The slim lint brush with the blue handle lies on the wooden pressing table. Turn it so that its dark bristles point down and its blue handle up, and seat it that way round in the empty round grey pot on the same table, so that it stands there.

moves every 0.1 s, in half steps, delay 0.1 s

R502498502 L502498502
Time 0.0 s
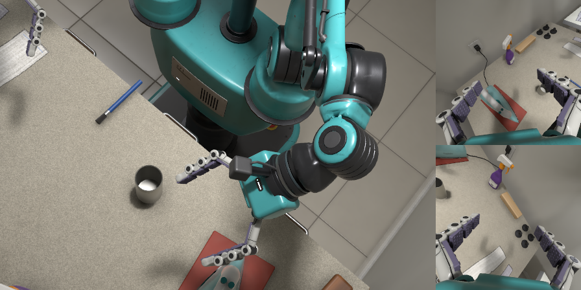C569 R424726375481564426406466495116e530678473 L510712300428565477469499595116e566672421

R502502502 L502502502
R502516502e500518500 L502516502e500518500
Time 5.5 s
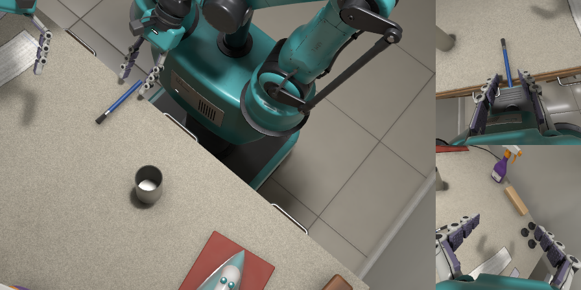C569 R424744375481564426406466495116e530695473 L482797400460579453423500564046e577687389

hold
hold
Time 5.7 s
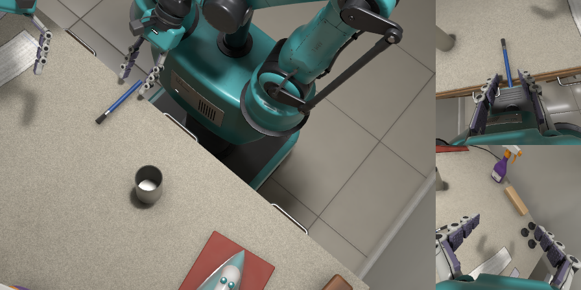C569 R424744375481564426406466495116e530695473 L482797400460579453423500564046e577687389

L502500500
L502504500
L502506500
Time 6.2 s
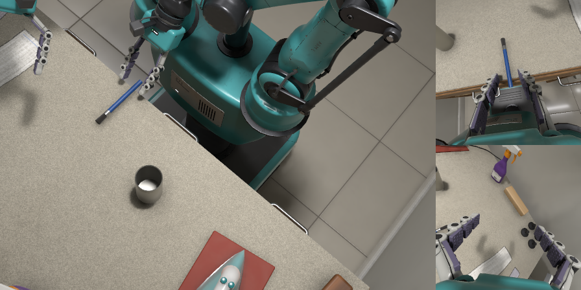C569 R424744375481564426406466495116e530695473 L482798400460579453423500564046e576687390

L504510501
L502510500
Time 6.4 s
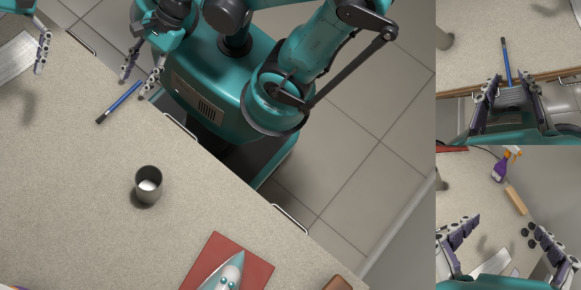C569 R424744375481564426406466495116e530695473 L482799400460579453423500564046e575687391

L502510500
L500510500
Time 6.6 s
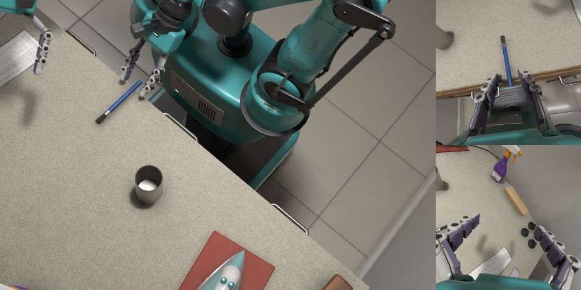C569 R424744375481564426406466495116e530695473 L482800400460579453423500564046e573687391

L502510500
L502510500
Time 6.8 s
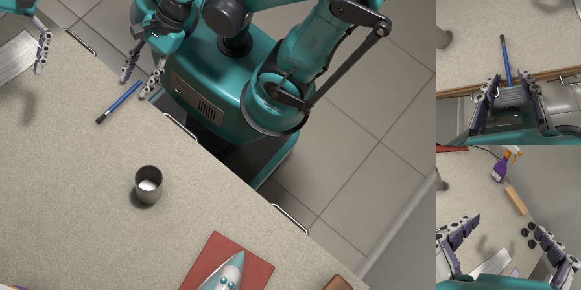C569 R424744375481564426406466495116e530695473 L482801400460579453423500564046e572687392

L502510500
L502508500
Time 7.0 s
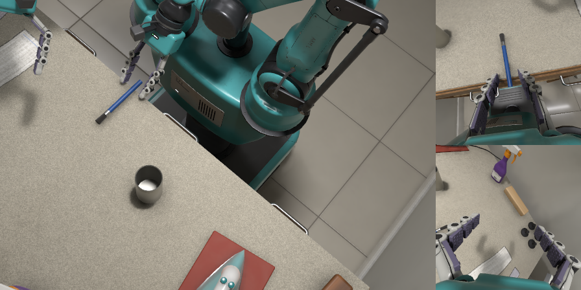C569 R424744375481564426406466495116e530695473 L482802400460579453423500564046e571686393

L502498500
hold
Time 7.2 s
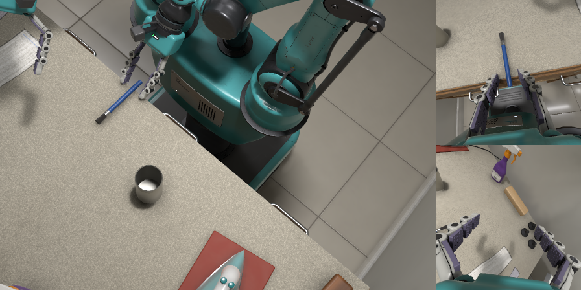C569 R424744375481564426406466495116e530695473 L482803400460578453423500564046e571686393

hold
hold
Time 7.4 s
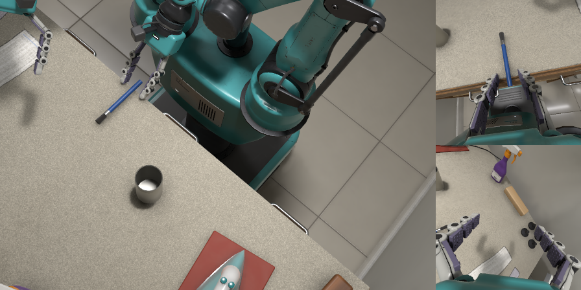C569 R424744375481564426406466495116e530695473 L482803400460579453423500564046e571686393

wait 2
L502496500500500500460
L502498500500500500460
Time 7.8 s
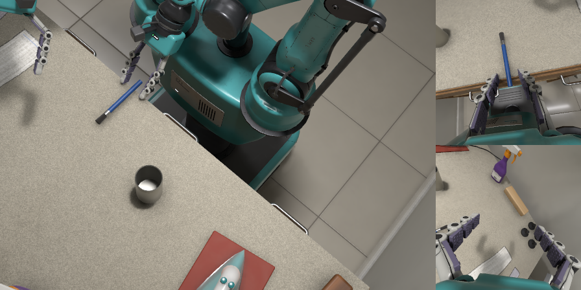C569 R424744375481564426406466495116e530695473 L482803400460579453423500564046e571686393

L502498500500500500460
L502498500500500500464
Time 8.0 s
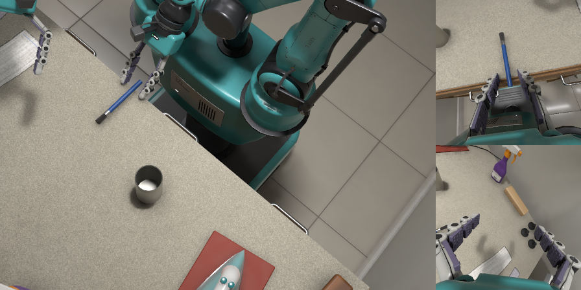C569 R424744375481564426406466495116e530695473 L482803400460579453423500564026e571686393

hold
hold
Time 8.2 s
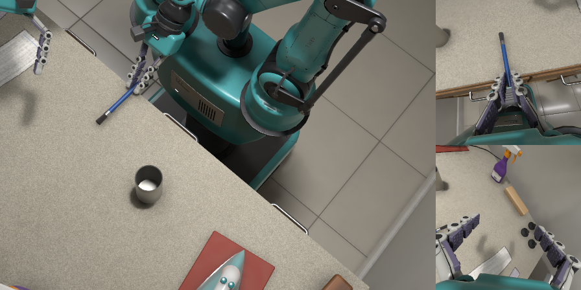C569 R424744375481564426406466495116e530695473 L482803400460579453423500564010e571686393

hold
L502490500
L502480500498500500500
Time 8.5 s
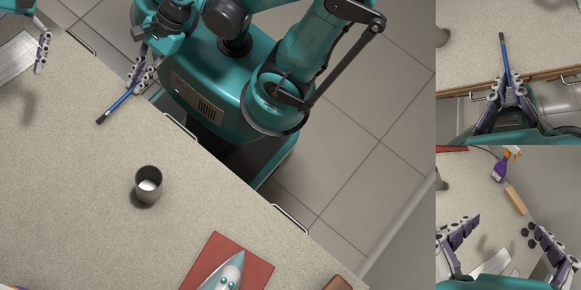C569 R424744375481564426406466495116e530695473 L482802400460579453423500564010e571686393

L502464492493506492500
L502452482489516485500
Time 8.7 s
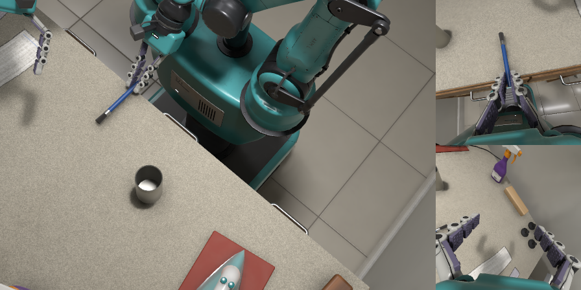C569 R424744375481564426406466494116e530695473 L482800399461579452424502565010e574687391

L502444474484524478500
L503442470481526475500
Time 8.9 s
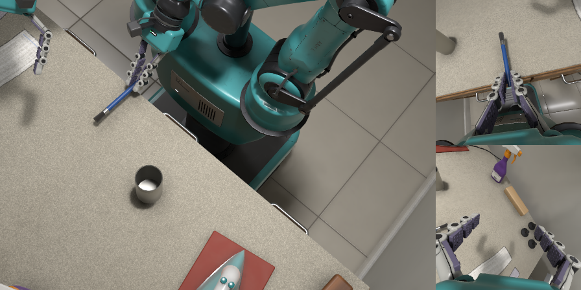C569 R424744375481564426406466494116e530695473 L482796397463580452429509569010e579688389

L502446472482524478500
L501454478484520482500
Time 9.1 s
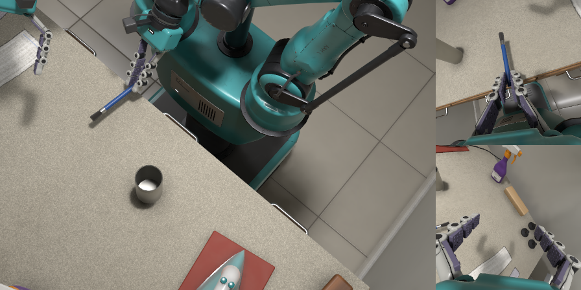C569 R424744375481564426406466494116e530695473 L482791395465579450435518574010e584689387

L501468486488514487500
hold
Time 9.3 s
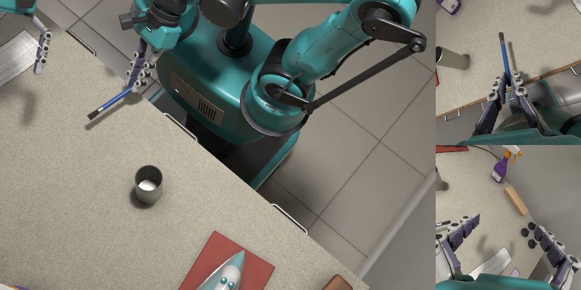C569 R424744375481564426406466494116e530695473 L482788393466579449440524576010e586689386

hold
hold
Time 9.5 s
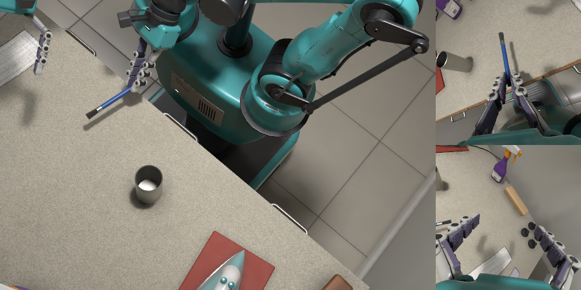C569 R424744375481564426406466494116e530695473 L482787393467579448441525577010e586690386

L502498500
hold
L501492496498502498500
L502474490495508493500
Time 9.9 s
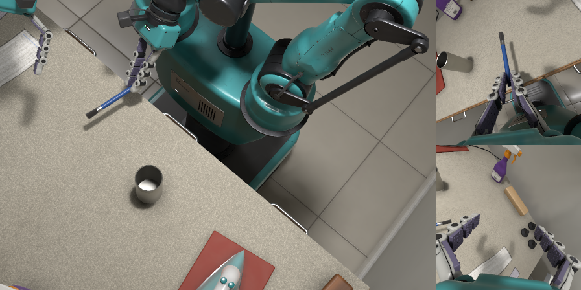C569 R424744375481564426406466494116e530695473 L482787393467579448441525577010e586690386

L502454482489516485500
L504436472484522478500
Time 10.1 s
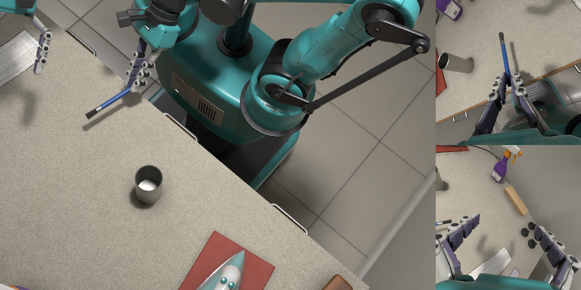C569 R424744375481564426406466494116e530695473 L482785392467579448444528578010e589690386

L503428466481528473500
L504428462480530469500
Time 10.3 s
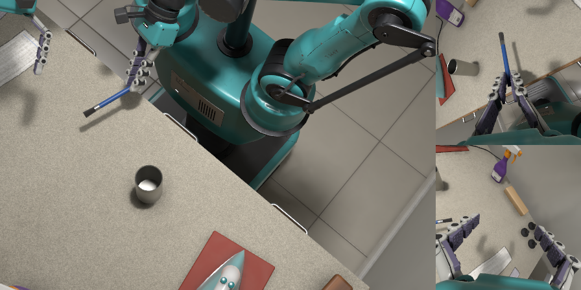C569 R424744375481564426406466494116e530695473 L482779389469579447451535580010e592692385

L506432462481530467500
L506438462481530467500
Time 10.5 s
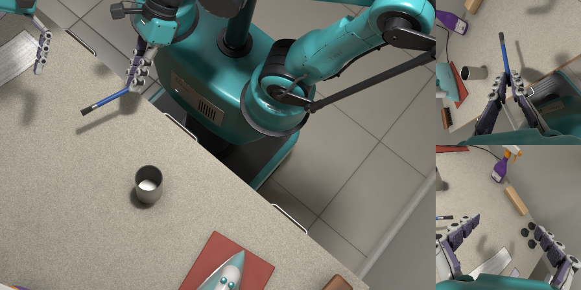C569 R424744375481564426406466494116e530695473 L482774386472579445463544582010e595692385

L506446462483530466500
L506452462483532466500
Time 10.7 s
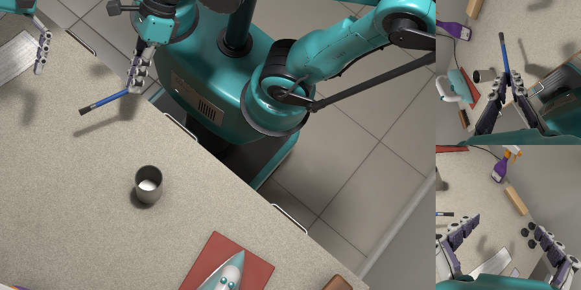C569 R424744375481564426406466494116e530695473 L483768383474578443475551582010e597693386

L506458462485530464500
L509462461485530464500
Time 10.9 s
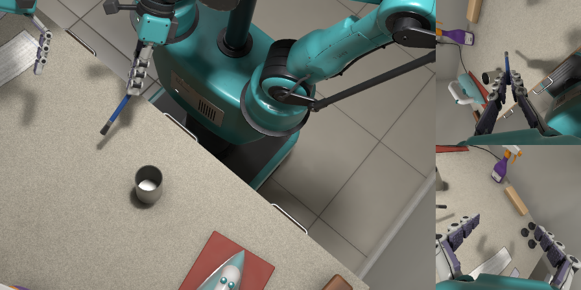C569 R424744375481564426406466494116e530695473 L483765379477578442488557582010e597693387

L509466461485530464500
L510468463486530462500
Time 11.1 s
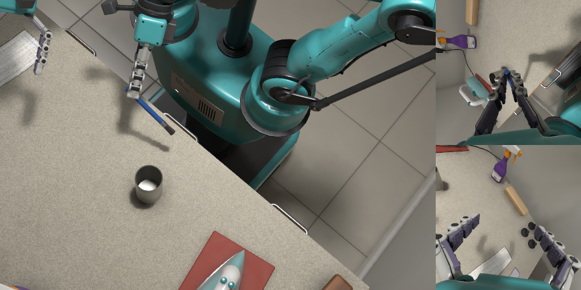C569 R424744375481564426406466494116e530695473 L483762376481578441502560580010e598693389

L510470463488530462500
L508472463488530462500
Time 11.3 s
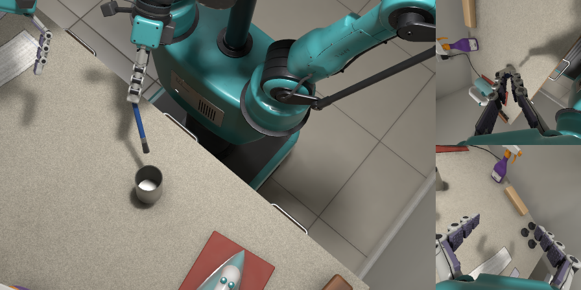C569 R424744375481564426406466494116e530695473 L484759373484578439516563576010e597693390

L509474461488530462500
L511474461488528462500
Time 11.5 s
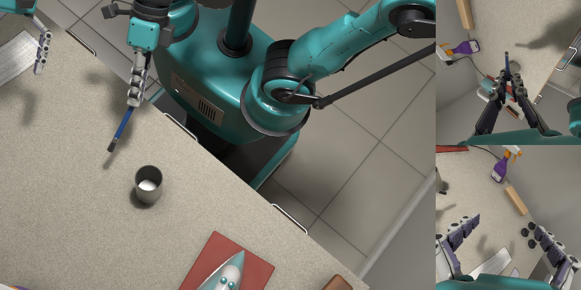C569 R424744375481564426406466495116e530695473 L485757369487577438530563572010e597693392

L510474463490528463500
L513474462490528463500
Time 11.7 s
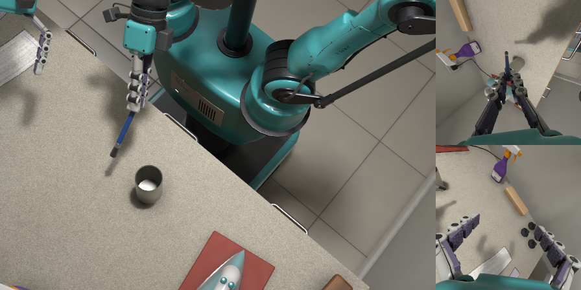C569 R424744375481564426406466495116e530695473 L485755366491577436543561567010e596692393

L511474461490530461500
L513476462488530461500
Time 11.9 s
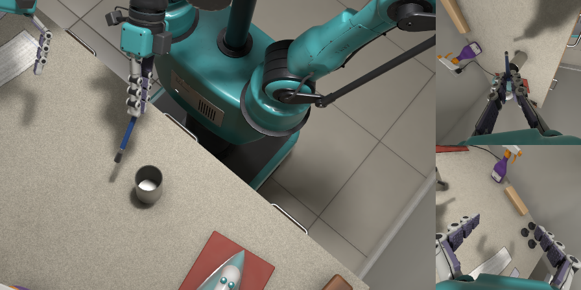C569 R424744375481564426406466495116e530695473 L486753362494576435555557561010e596692394

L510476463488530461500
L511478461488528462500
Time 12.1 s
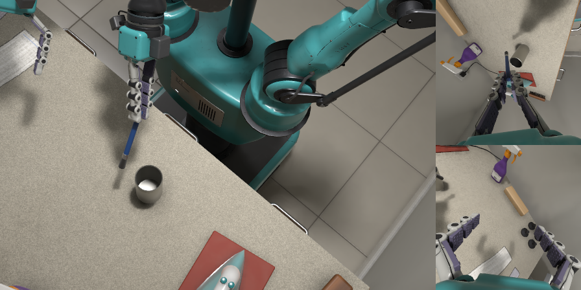C569 R424744375481564426406466495116e530695473 L487751359496574433567552554010e595692395

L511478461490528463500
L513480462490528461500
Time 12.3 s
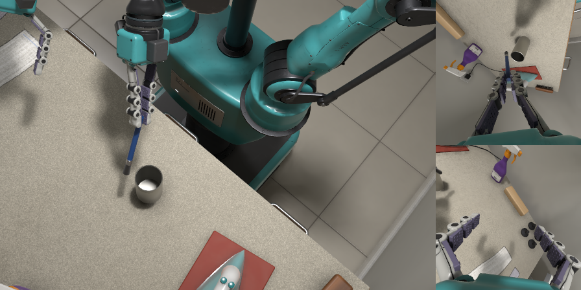C569 R424744375481564426406466495116e530695473 L488749356499572431576545546010e594691396

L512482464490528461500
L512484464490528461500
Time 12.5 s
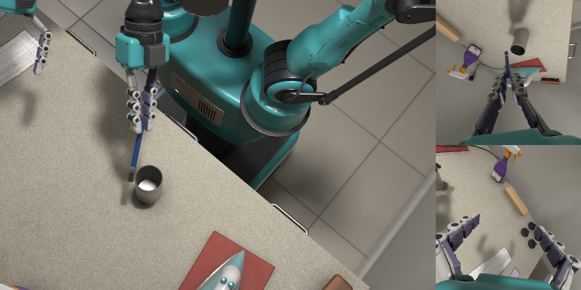C569 R424744375481564426406466495116e530695473 L489748352501570429585537538010e594691397

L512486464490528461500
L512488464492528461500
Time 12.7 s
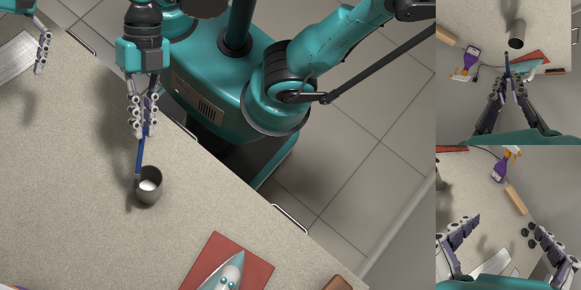C569 R424744375481564426406466495116e530695473 L489747349503568427591528530010e593691397

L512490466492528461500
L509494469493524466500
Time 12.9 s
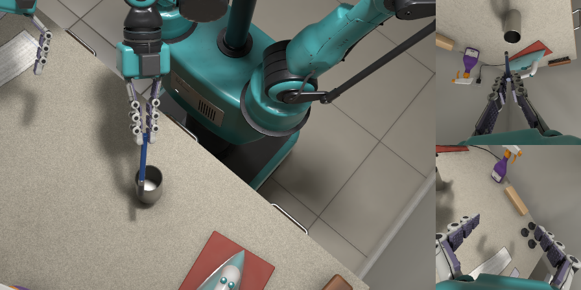C569 R424744375481564426406466495116e530695473 L490746346505566425596517521010e593691398

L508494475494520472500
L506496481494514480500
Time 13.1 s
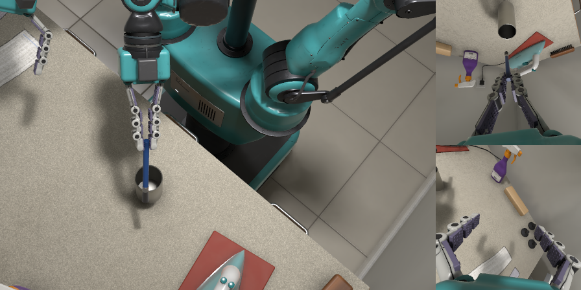C569 R424744375481564426406466495116e530695473 L491746343506564423599507514010e592691399

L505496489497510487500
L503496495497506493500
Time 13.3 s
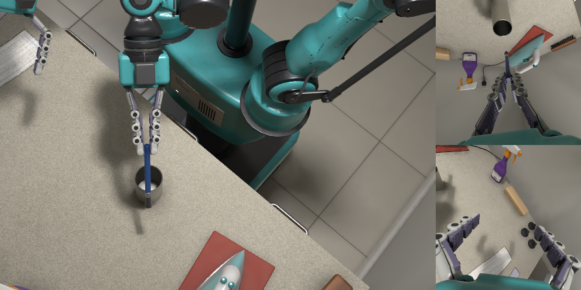C569 R424744375481564426406466495116e530695473 L491746341506562422600502510010e592691399

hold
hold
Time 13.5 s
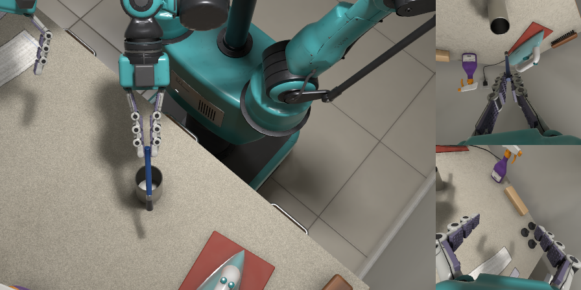C569 R424744375481564426406466494116e530695473 L491746341506562421600500508010e593691399

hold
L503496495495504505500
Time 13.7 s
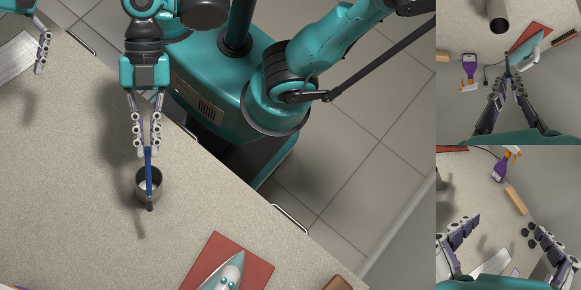C569 R424744375481564426406466494116e530695473 L491746341506561421600500508010e593691399

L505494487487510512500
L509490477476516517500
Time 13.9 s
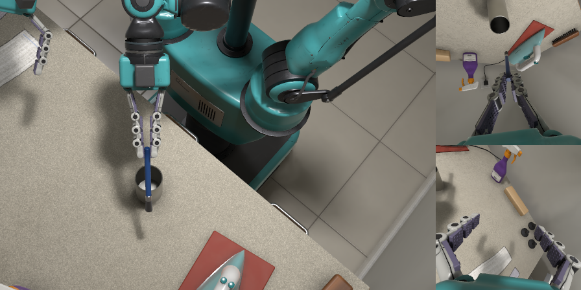C569 R424744375481564426406466494116e530695473 L491745340503560420600502506010e595692399

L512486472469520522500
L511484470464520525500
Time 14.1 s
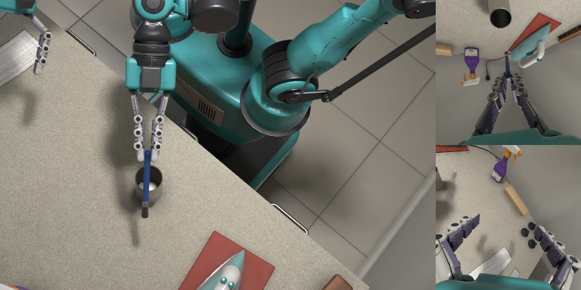C569 R424744375481564426406466494116e530695473 L492744337495552415600509499010e600694400

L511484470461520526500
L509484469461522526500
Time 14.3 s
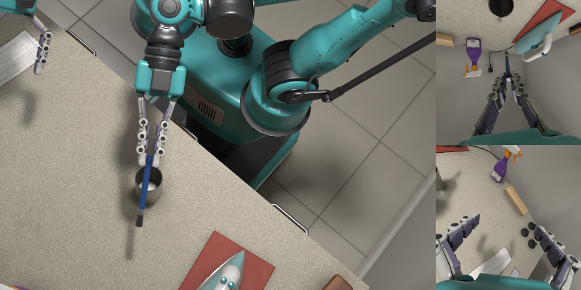C569 R424744375481564426406466494116e530695473 L493743334486542410598516492010e606697400

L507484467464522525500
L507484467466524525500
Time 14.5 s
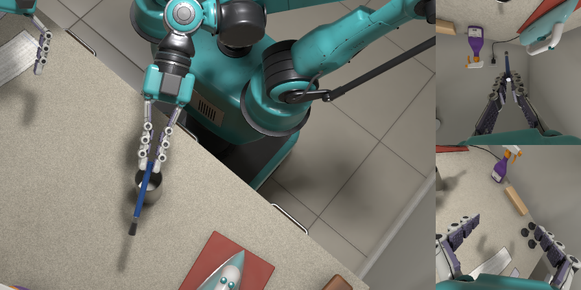C569 R424744375481564426406466494116e530695473 L493742331477531408596522484010e611700402

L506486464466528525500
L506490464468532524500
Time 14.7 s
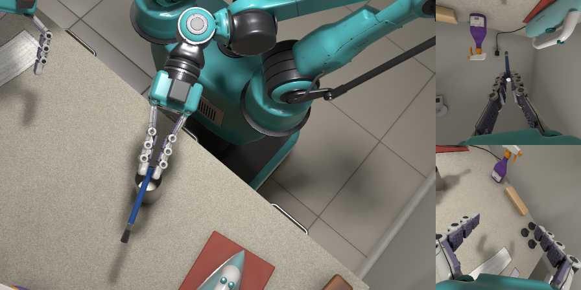C569 R424744375481564426406466494116e530695473 L494741328468520407593527474010e615703406

L506494464473536521500
L507498467480540516500
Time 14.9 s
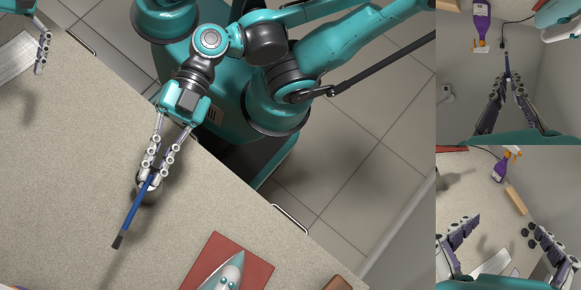C569 R424744375481564426406466494116e530695473 L494741325458509410588531463010e617706414

L511502470485544511500
L518496475490544508500
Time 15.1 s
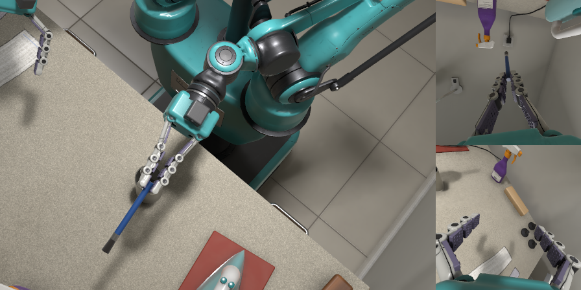C569 R424744375481564426406466494116e530695473 L494741322447503415581532451010e616709427

L522496482495544503500
L529490490502544498500
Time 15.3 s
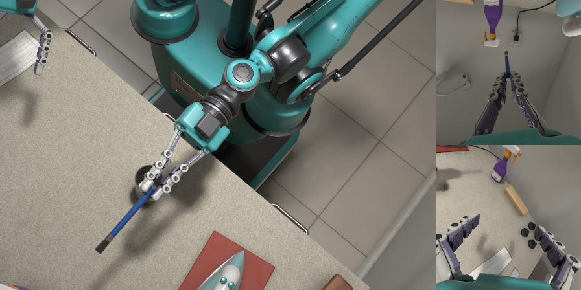C569 R424744375481564426406466495116e530695473 L496740320436500423573532440010e608712441

L536486496510544492500
L536482502518540485500
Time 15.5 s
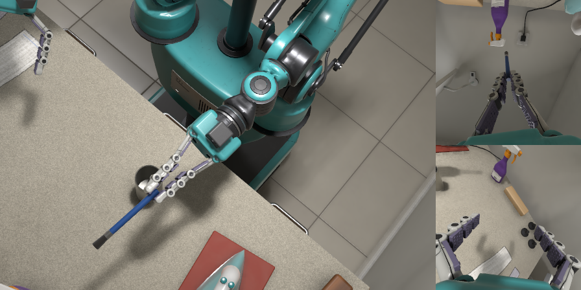C569 R424744375481564426406466495116e530695473 L498740319427503432565531431010e595713453

L532486505525532479500
L523492509530524474500
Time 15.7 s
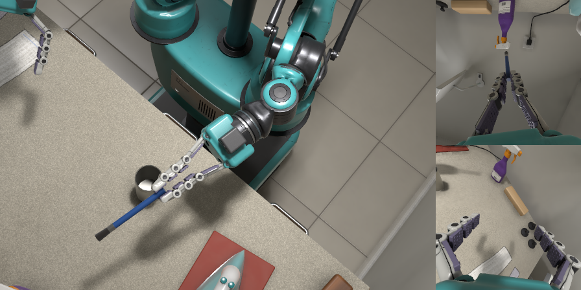C569 R424744375481564426406466495116e530695473 L501739320421511440560532427010e583713458

L516500510536518469500
L508504512536512467500
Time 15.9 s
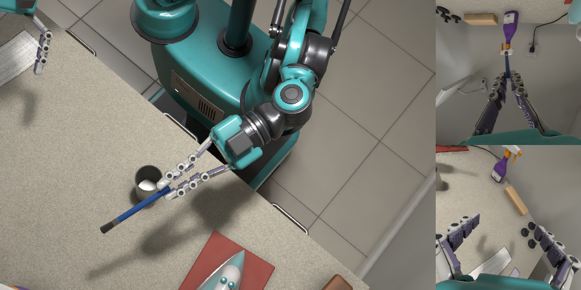C569 R424744375481564426406466495116e530695473 L503739321419524447558534426010e578712458

L503506515534510465500
L496508518533506464500
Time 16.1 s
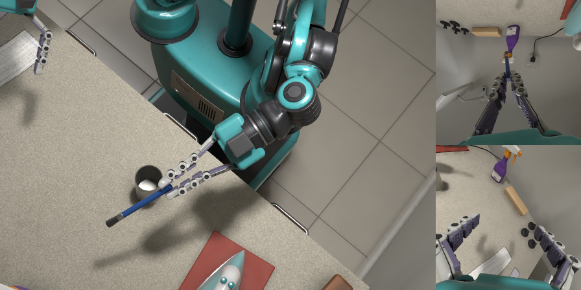C569 R424744375481564426406466495116e530695473 L503740322420538452560536428010e578710456

L494508519531504462500
L489506520529502459500
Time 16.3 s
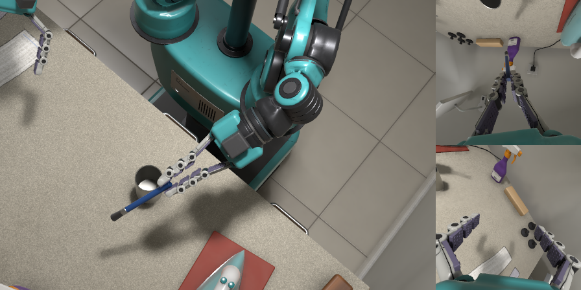C569 R424744375481564426406466495116e530695473 L502741323425551458563536431010e581708453

L485504523528500459500
L480502526524498458500
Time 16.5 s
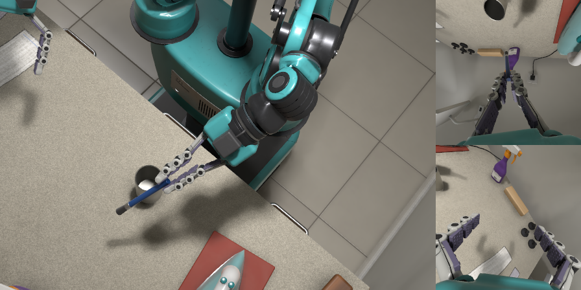C569 R424744375481564426406466495116e530695473 L501742325432563463567533433010e585705448

L479498528522498458500
L479496530522494456500
